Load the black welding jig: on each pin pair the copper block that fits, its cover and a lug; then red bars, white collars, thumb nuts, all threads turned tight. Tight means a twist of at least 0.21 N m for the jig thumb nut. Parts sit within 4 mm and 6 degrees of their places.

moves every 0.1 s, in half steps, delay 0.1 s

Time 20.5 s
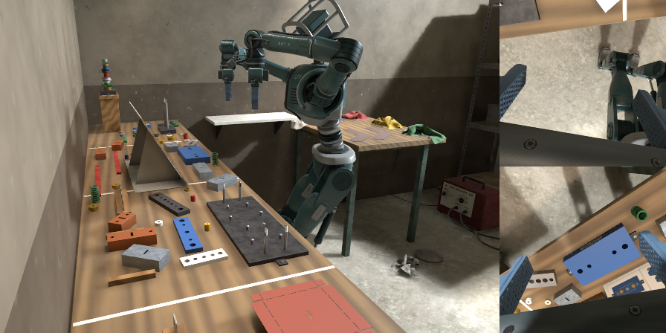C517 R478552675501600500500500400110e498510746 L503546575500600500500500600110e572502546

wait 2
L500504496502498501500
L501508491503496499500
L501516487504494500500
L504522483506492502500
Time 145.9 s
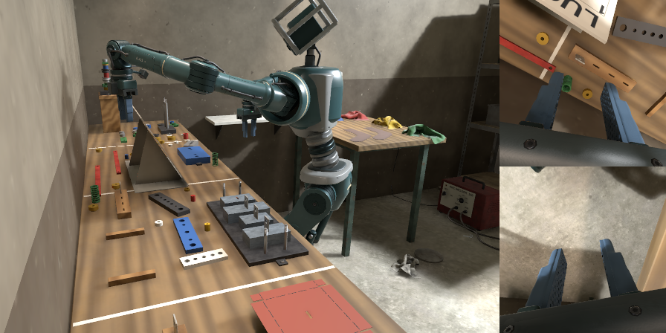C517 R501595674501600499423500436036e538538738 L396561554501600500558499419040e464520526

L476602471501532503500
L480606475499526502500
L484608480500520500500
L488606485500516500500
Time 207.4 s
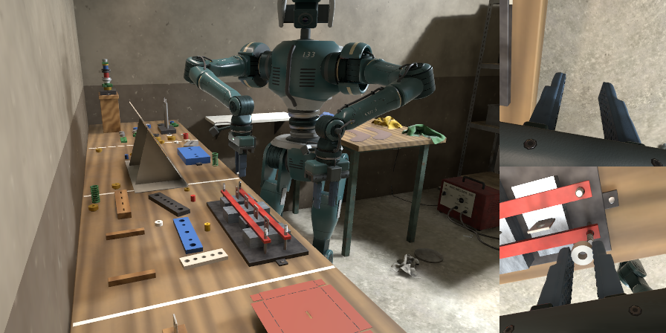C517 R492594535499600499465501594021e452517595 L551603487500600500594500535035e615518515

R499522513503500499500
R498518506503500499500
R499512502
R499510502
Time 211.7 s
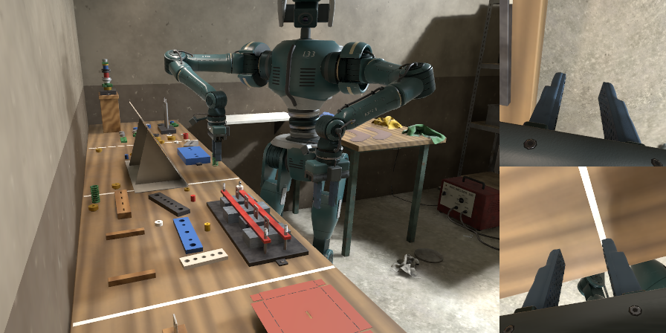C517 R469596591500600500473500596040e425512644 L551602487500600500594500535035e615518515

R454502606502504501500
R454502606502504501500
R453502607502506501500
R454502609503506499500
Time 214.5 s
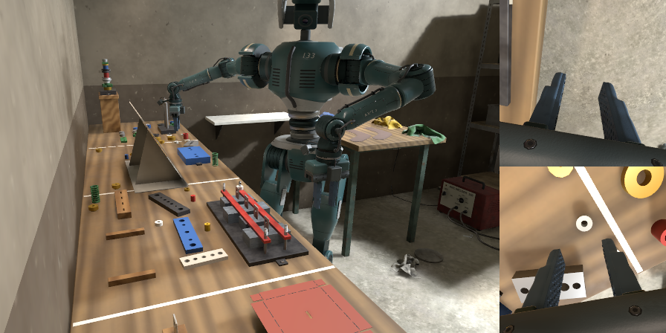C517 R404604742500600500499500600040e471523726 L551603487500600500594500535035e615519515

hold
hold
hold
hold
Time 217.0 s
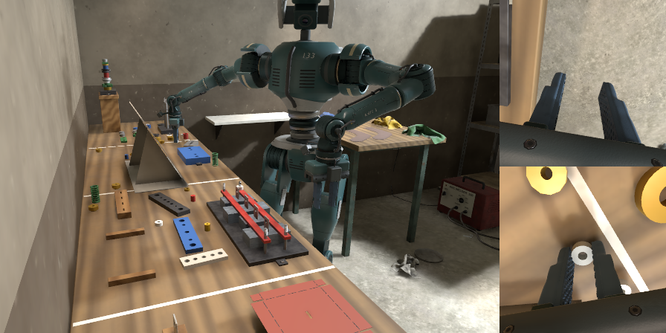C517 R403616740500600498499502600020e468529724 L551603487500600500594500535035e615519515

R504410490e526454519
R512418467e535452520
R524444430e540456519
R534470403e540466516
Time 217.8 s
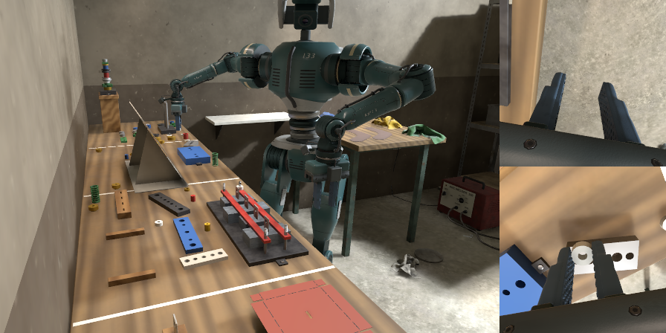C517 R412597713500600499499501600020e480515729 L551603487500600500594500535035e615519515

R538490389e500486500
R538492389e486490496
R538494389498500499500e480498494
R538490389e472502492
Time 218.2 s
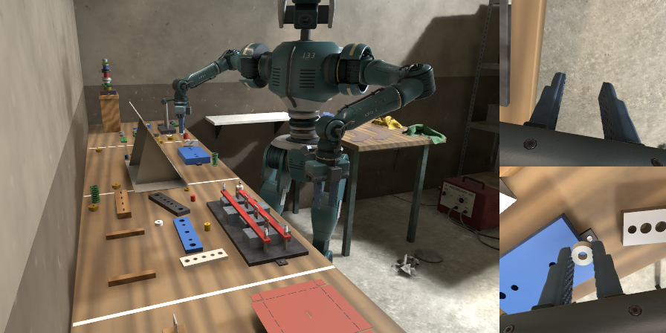C517 R421595691499600499499501600020e480512729 L551603487500600500594500535035e615519515

R538492389e459506486
R538492389e451508483
R538494389497502501500
R538494389
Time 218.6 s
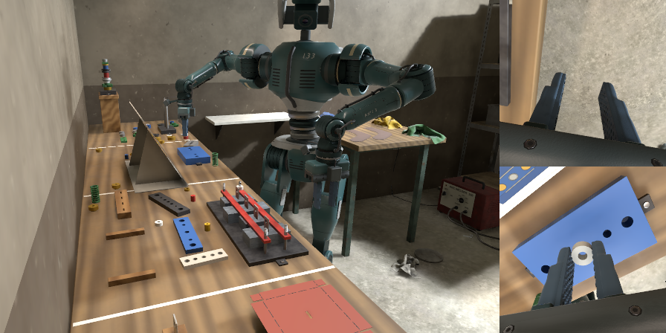C517 R429593668499600499499501600020e472513726 L551603487500600500594500535035e615519515

R538494389
R538494389
R538494389498500499500
R539496387
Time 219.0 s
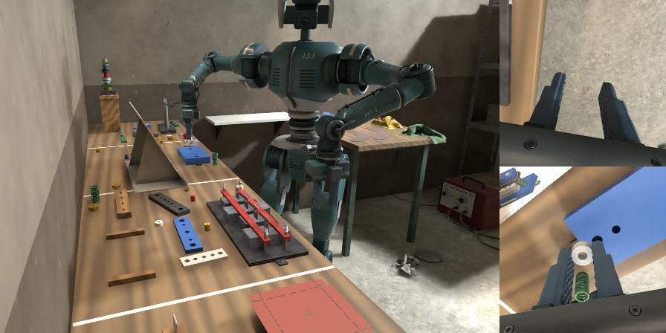C517 R437591645499600499499501600020e456514718 L551603487500600500594500535035e615519515

R539496387
R539496387
R539494387497500501500
R540496388
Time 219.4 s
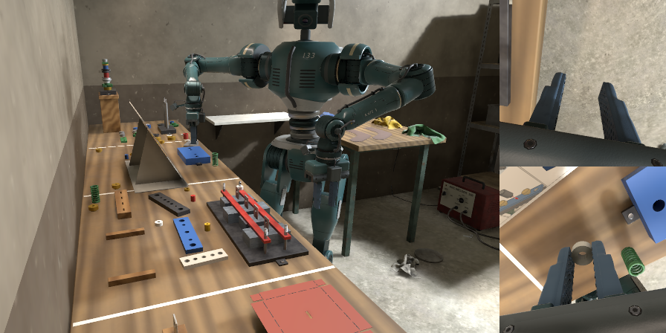C517 R445590623500600499499501600020e437517698 L551603487500600500594500535035e615519515

R540496388e445502367
R540498388e457498366
R540496388498500499500e473498364
R542498389e485504372
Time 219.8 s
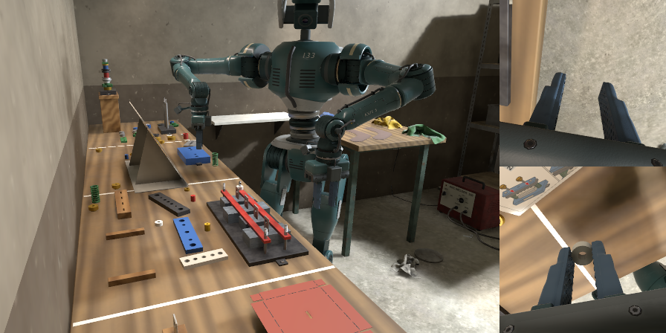C517 R453590600499600498499501600020e426518671 L551603487500600500594500535035e615519515

R540498388e497502370
R539498390
R539498390
R541500391
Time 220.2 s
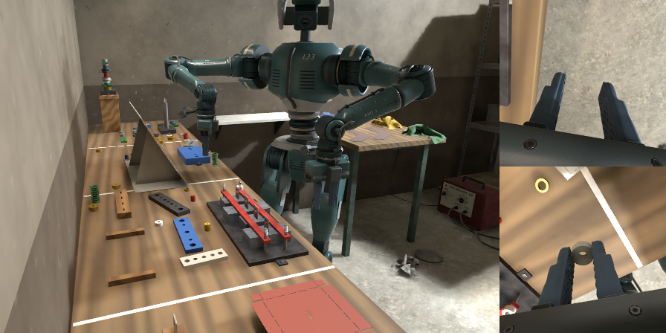C517 R462589577500600499499501600020e425518644 L551603487500600500594500535035e615520515

R541500391
R540502393
R538504392
R537506393
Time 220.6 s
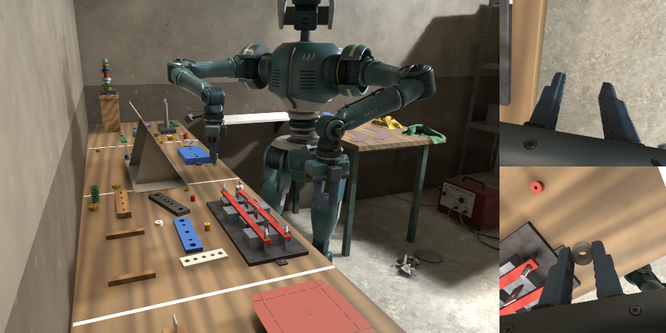C517 R470590554500600499499501600020e432520620 L551603487500600500594500535035e615520515

R537508398
R531512411
R524518430
R513516454
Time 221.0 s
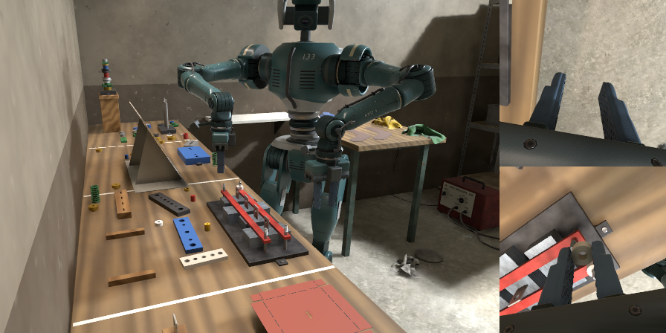C517 R477592534500600499499501600020e444523602 L551603487500600500594500535035e615520515

R506510480
hold
hold
hold
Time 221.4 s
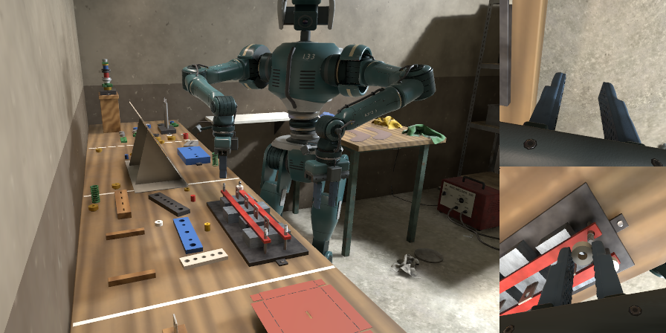C517 R479593530500600498499502600020e449525598 L551603487500600500594500535035e615520515

hold
R503510507503500499500 Le497492501
R504520512504500498500
R505524510504500498500
R502524508
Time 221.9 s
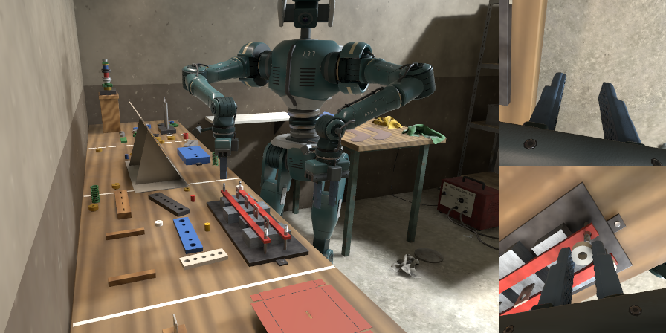C517 R479595531500600499499501600020e449524598 L551602487500600500594500535035e615518515

R502514501
R500510500
R500508500
R500508500
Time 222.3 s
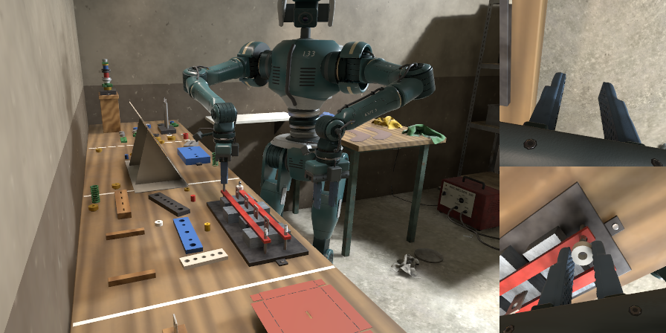C517 R480599532501600501499499600020e450526598 L551603487500600500594500535035e615519515

R500506500
hold
hold
hold
R500510500
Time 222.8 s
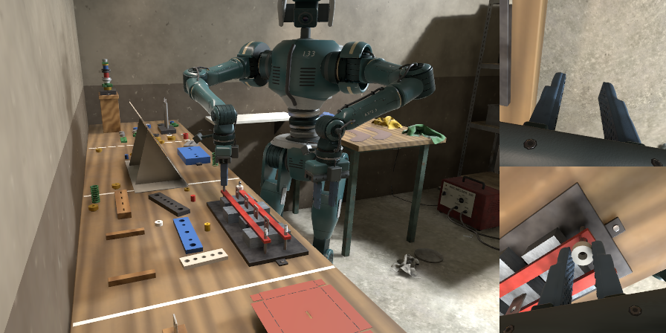C517 R480600532501600500499500600020e450527598 L551603487500600500594500535035e615519515

R500518500
R500522500
R498516499
R500512500
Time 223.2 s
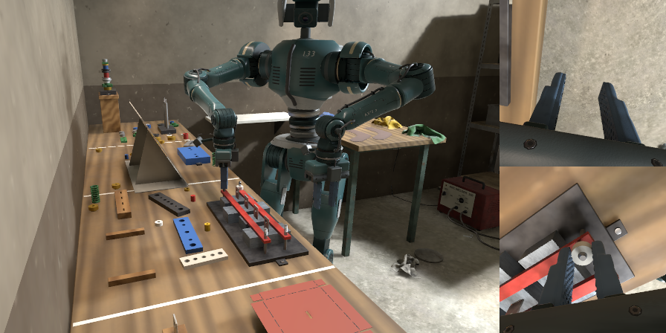C517 R480603532501600501499499600020e450528598 L551603487500600500594500535035e615519515

R500510500
R500514500
R499518502
hold
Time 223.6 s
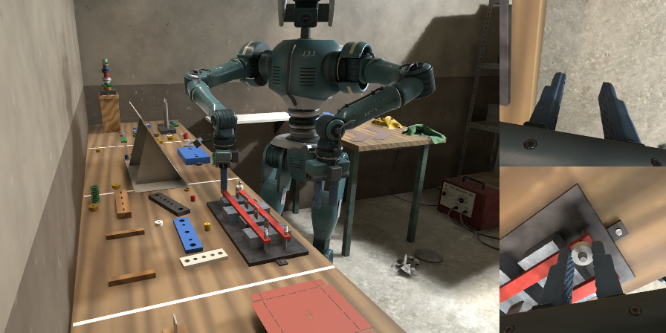C517 R480604532501600500499500600020e451529598 L551602488500600500594500535035e615519515

R500518500
hold
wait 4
R500506500
R500498500
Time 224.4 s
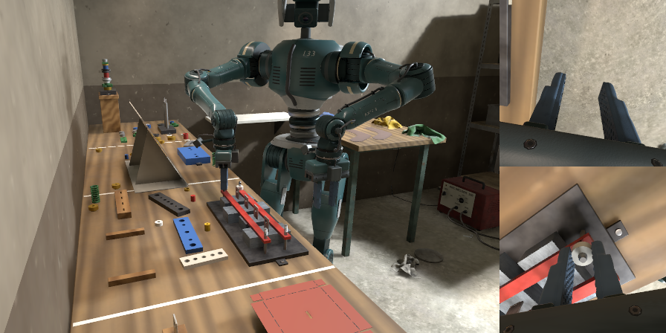C517 R480604532501600500499500600020e451529598 L551603488500600500594500535035e615519515

R500496500499500497500
hold
R499502502
R500508500
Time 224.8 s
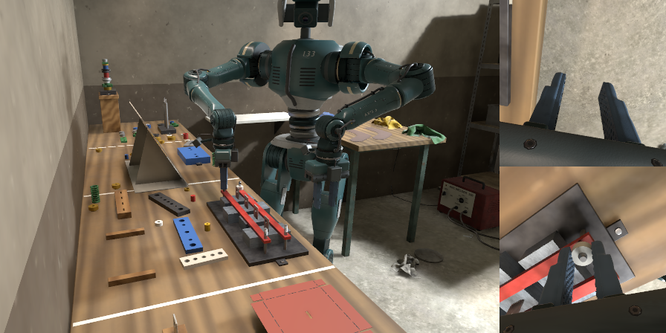C517 R480603532502600500499500600020e450529598 L551603487500600500594500535035e615519515

R498510499
R500508500
R500508500
R500508500
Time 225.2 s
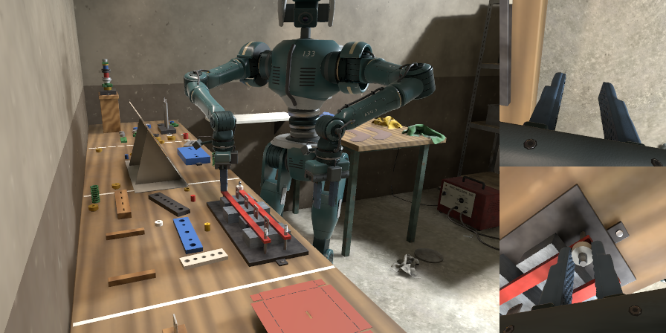C517 R479605532502600500499500600020e450530598 L551603487500600500594500535035e615519515

R500506500
hold
hold
R500502500501500498520
hold
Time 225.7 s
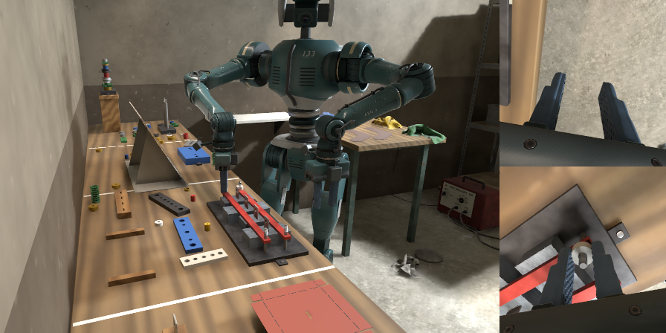C517 R479606532502600500499500600021e451530598 L551603487500600500594500535035e615519515

hold
R500500500
hold
hold
R500486500 L510492495
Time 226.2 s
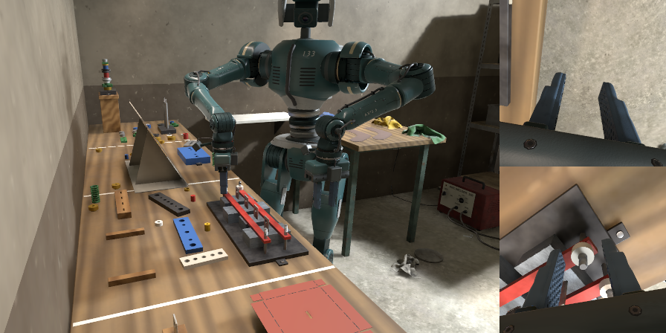C517 R479606532503600500499500600040e451530598 L551603487500600500594500535035e615519515

R498462499499500502500 L530476486
R497434501 L557468474
R494418506 L580470463
R484412518 L596476457
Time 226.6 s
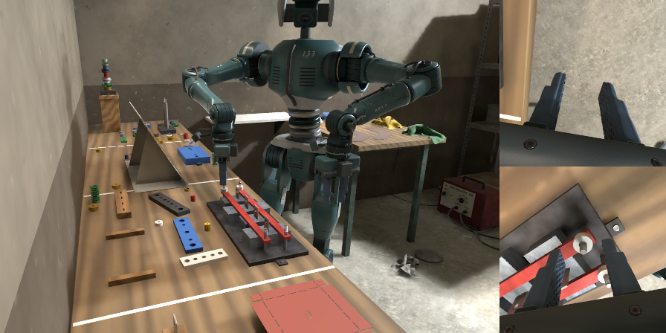C517 R479594532502600500499500600040e448524599 L562597483500600500594500535035e623517518

R469416534 L603482454
R457430549 L603488454
R450450556 L597494455
R454472554 L587502461e533494516
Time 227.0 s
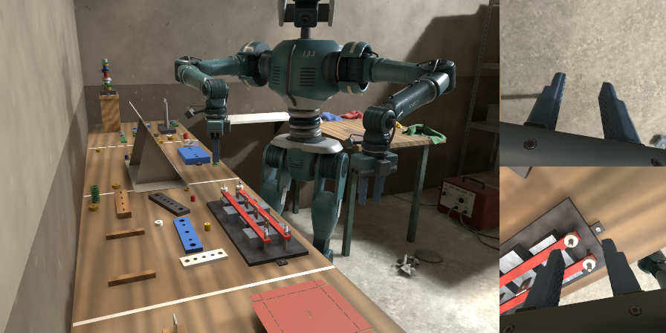C517 R472581540502600500499500600040e441518606 L581594474500600500594500535035e632516522

R461494546 L570510469
R473506530 L545512479
R487506513 L521508490499500502500
hold
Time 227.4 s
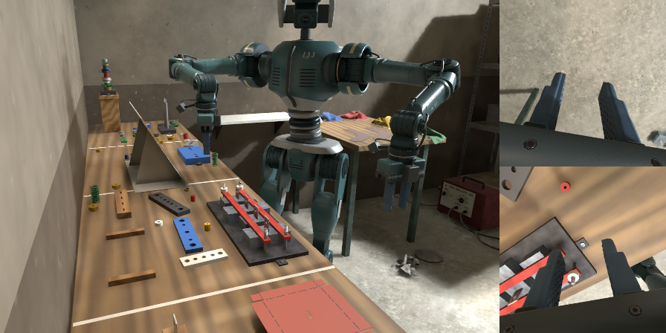C517 R465579548502600500499500600040e434516616 L593596469500600500594500535035e637516525

R500502500500502500500
hold
hold
hold
hold
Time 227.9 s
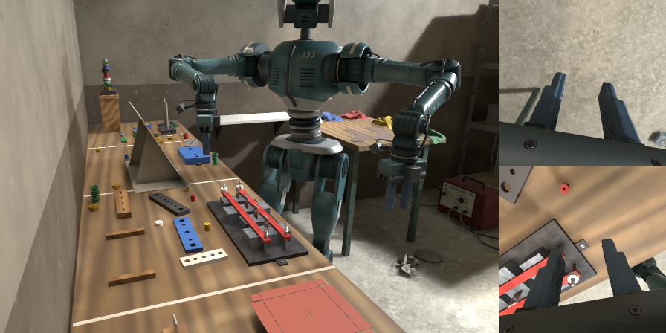C517 R465579548502600500500500600040e434517616 L593596469500600499594501535035e638516525

B500500495
B500499487
R500500500 B500498476
B499497467
B499497458
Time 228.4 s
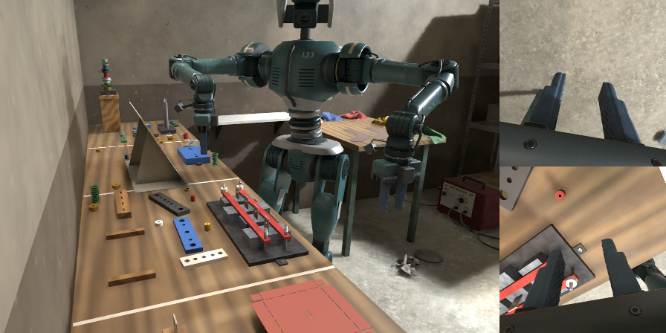C517 R461579553502600500505500600040e433517624 L585596467500600499595501531035e630516521

B499496450
B500496441
B499495434
B499495429
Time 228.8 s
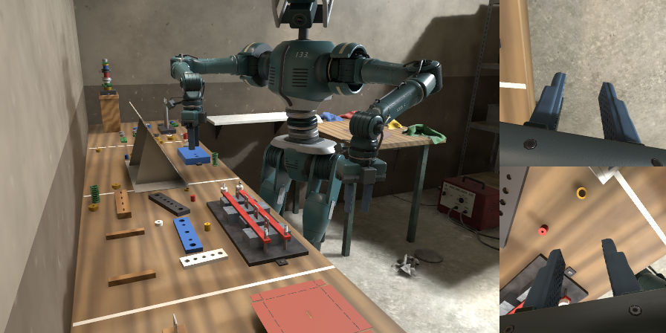C517 R450579567502600499517500598040e431517639 L563596466499600499598501518035e616516514

B499494424
B499494420
B499494417
B499494415
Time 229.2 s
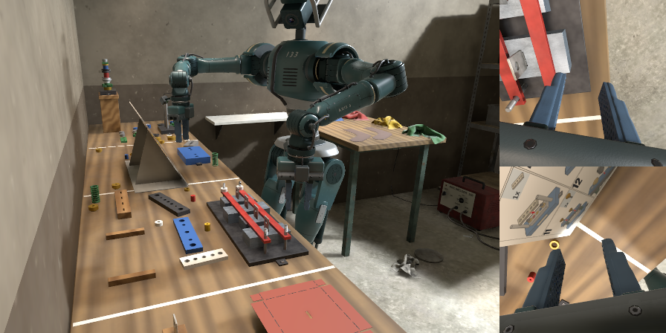C517 R437579593502600499538500592040e434517668 L525596470499600500600501496035e587516505

B499494415
B498494416
B498494419
B499494421
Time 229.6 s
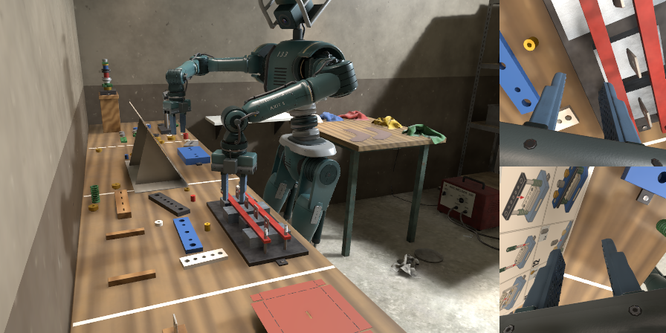C517 R428579629501600499562500578040e448517705 L480596487500600500595500469035e545516504

B499494426
B499495431
B499496437
B500496444
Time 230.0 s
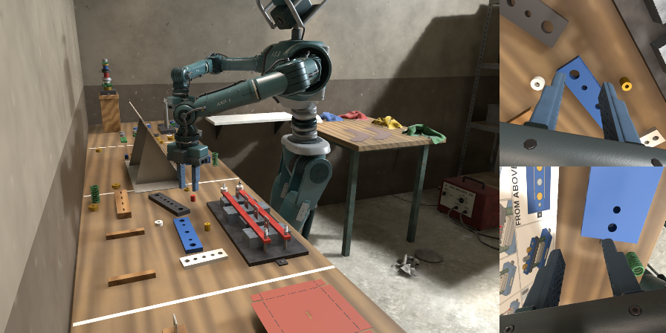C517 R428579655501600498576500565040e460517723 L452596505500600500588500452035e524516509

B500496453
B500497462
B499498471
L501500498500500500500 B499499480
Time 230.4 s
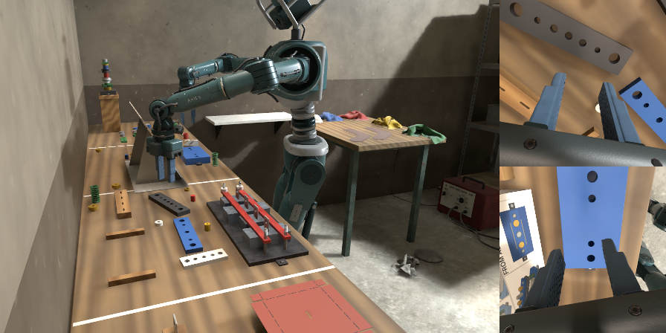C517 R432579675501600498585500553040e474517738 L433596524499600500579500439035e503516517

B500499490
hold
hold
hold
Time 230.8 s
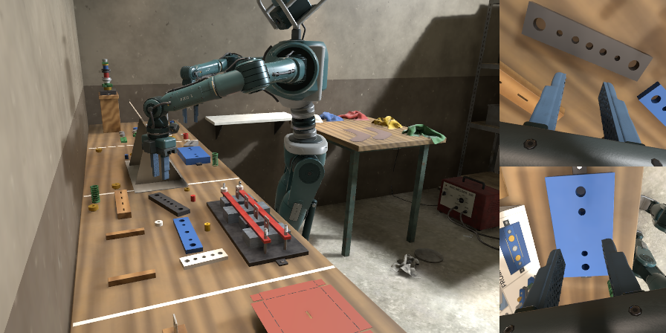C517 R433579678501600498586500551040e476517740 L430596528500600500578500437035e500516518

hold
hold
R494494525 L502494489500500500505
R489488550 L503488476
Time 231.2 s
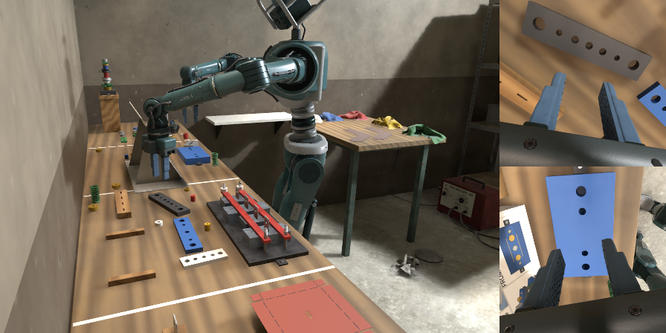C517 R433579678501600498586500551040e476517740 L430596527499600500578500437035e500516518

R485490576 L505488463
R481500590 L506494454
R479508600501500498500 L505504444
R479512603 L507508438
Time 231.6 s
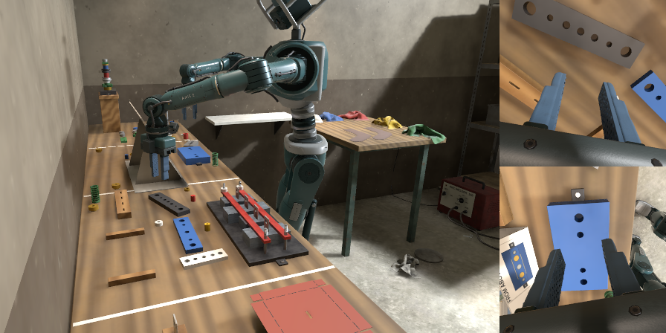C517 R430578692500600498586501551040e481516747 L431594520499600500578500437035e503516517

R478514605503500499500 L508514436
R479518603 L508518436
R479524603 L507524438
R480528601 L506528442
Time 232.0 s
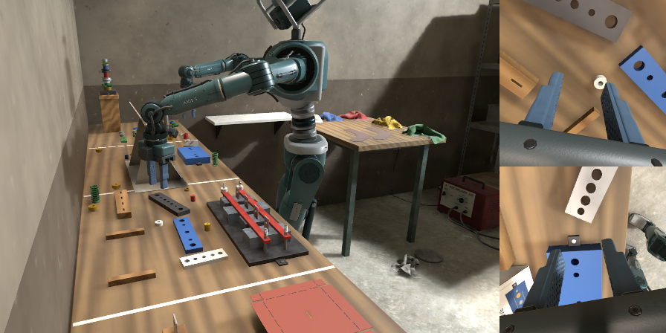C517 R425581716501600499586500551040e488518756 L433597506500600500578500437040e503518517

R481534600 L505534451
R483540598 L503538462
R481548592 L501540479
R484558585503500499500 L501540491
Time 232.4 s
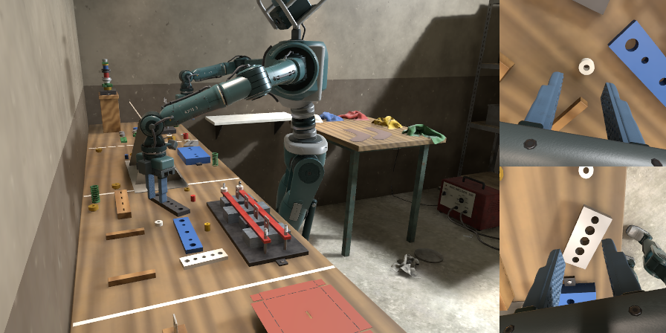C517 R421588734501600499586500551040e491521758 L434603497500600500578500437040e501521518

R487570565 L501530498
R492576547 L498518499e487502506
R497570524 L499508502
R499558509
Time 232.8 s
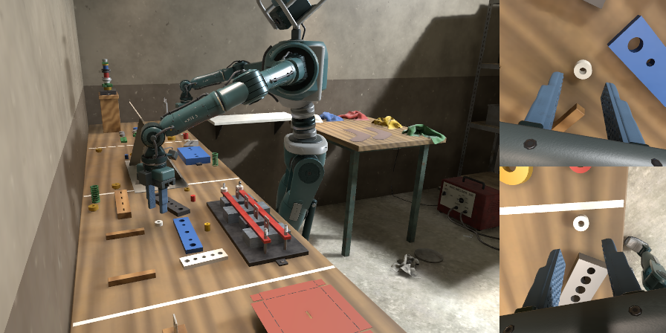C517 R418603749501600499586499551040e489529755 L434610496500600499578500437040e498523520

R500534500
R499512497 L501500498
hold
hold
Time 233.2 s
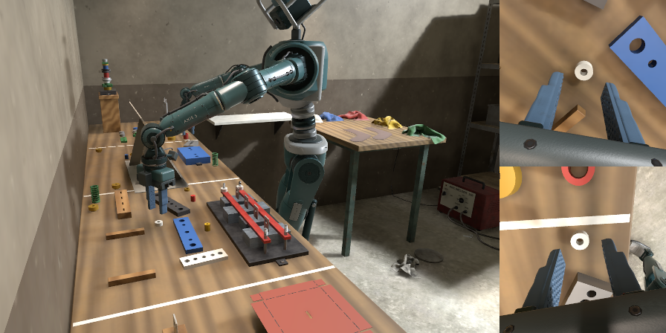C517 R418609750501600500586500551040e488531754 L434610496500600499578500437040e498523520

R500500500
hold
R500510500 L500512500498500499491
R498528499499500502500 L500530500
R498538496 L500542500
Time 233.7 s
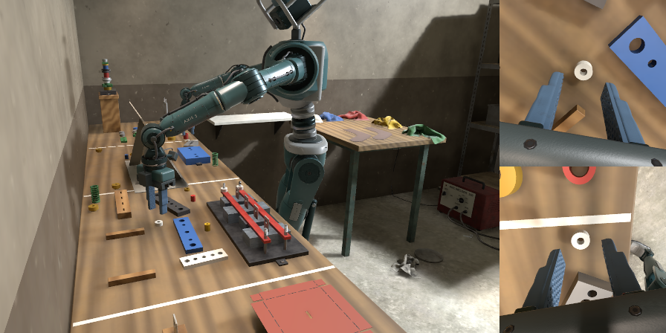C517 R418610750501600500586500551040e488531753 L434611496500600499578499437036e498524520

R498538496497500501500 L500542500
R499528497 L500532500
R500522500 L500524500
R499512502 L500514500
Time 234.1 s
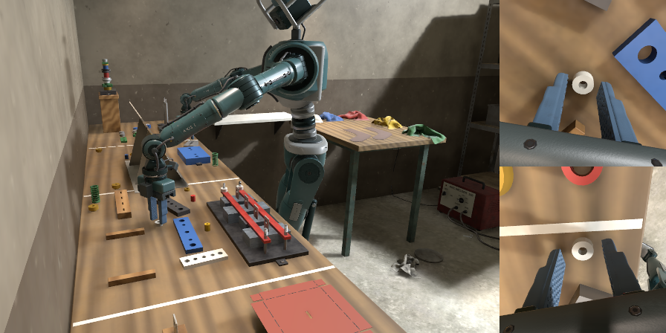C517 R417618749500600498586501551040e487536750 L434619496500600499578499437031e495529523

R500506500
hold
hold
L500500500
R500500500500500500460 L500500500501500498468
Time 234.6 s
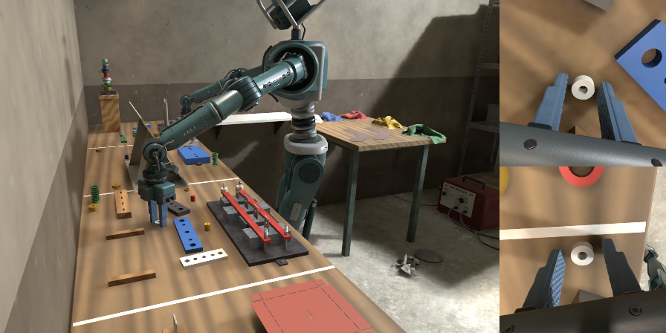C517 R417619749500600498586501551040e487536750 L434621496500600498577499437031e494529523

hold
hold
hold
hold
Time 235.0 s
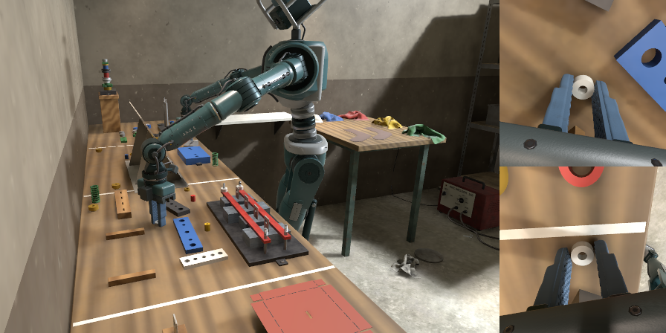C517 R417619749500600498586501551021e487536750 L434621495501600499578499437020e494530523

hold
R500484500 L500494500
R499456502 L500480500
R499424497e512454526 L500466500499500502500
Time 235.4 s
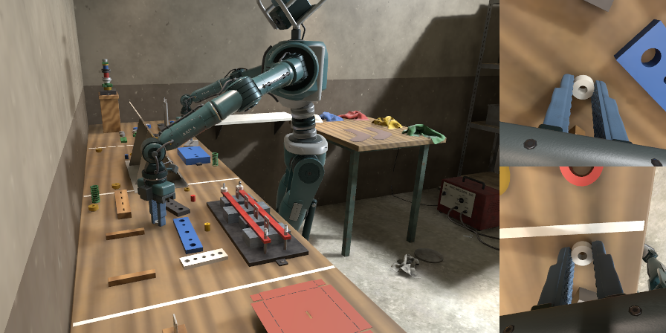C517 R417615749500600498586501551020e487534752 L434619496501600499577498437020e495529523

R500404488 L500458500
R504400467 L502456501
R507410440500498500500 L502454501
R511424417500496500500 L499456502
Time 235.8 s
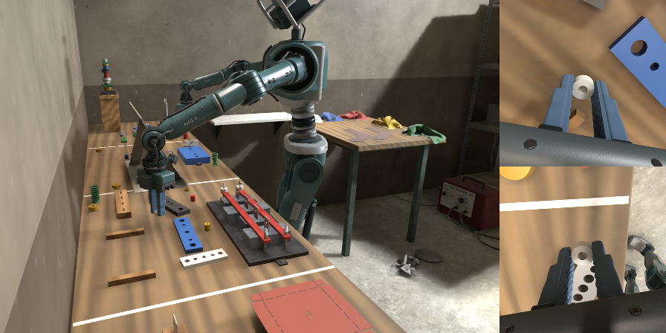C517 R418598744500600498586501551020e490526756 L434611496500600498577499437020e498525520

R512438403498496499500 L500460500
R513448394498496499500 L500468500
R513456390500494500500 L500480500
R514464388500494500500 L500490500
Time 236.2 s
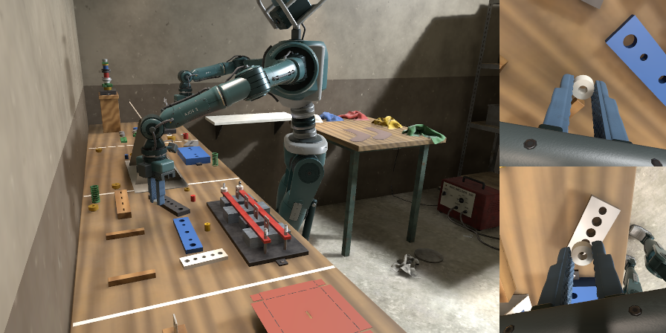C517 R421584721500600499584501554020e488519755 L434603496500600499578499437020e501521518

R514470388498494499500e472480470 L500496500
R515474387498494499500e467484462
R514478385e466490457
R515482384499496502500e463494450
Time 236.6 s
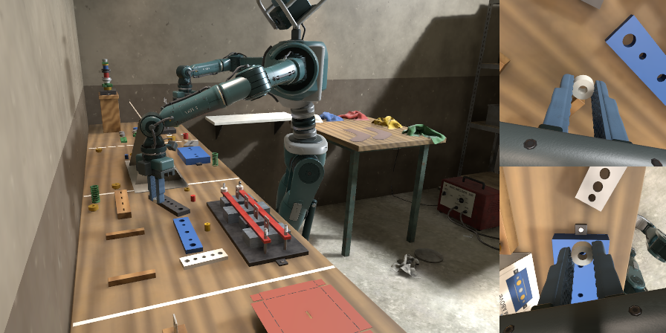C517 R425579698500600499582501557020e481516747 L434603496500600499578499437020e501521518

R515486384499494502500
R515488387500494500500
R516494389498494499500
R515500403
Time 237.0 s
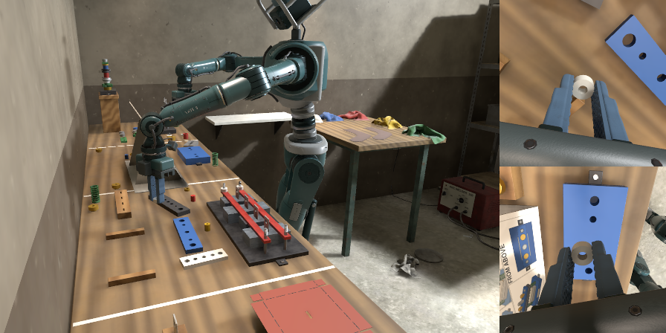C517 R428576677500600499580501560020e475515738 L434603496500600499578499437020e501521518

R512508422498496499500
R506510449
R502506478
R500502496
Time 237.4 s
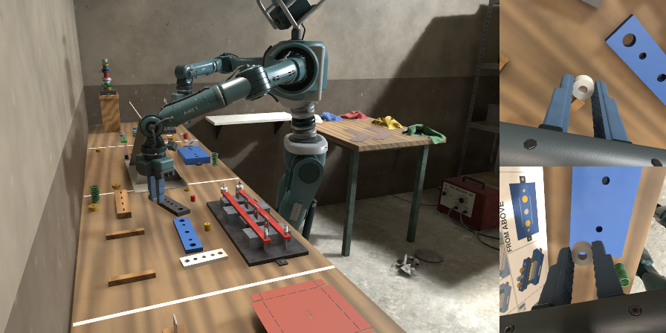C517 R430578663501600498578501562020e470516727 L434603496500600499578499437020e501521518

hold
hold
B500501503
B499506513
B497512527
